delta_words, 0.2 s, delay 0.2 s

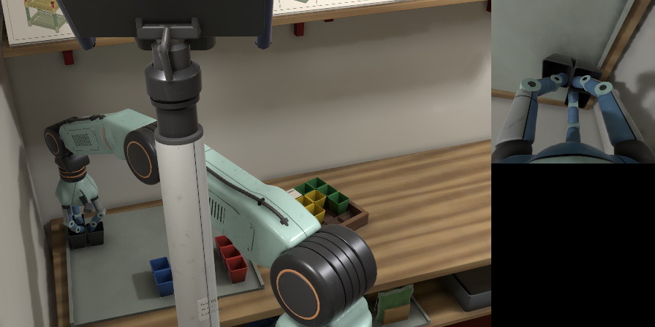R -397 944 1173, -1 100 1, -100 -1 -1, 12, tips 0 -18 146, 5 3 146, -15 9 146. Base. Camera 996, 0 55 84, 100 1 0

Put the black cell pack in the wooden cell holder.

R up 28 close 12t500513495i488493492m515491492 B500500500
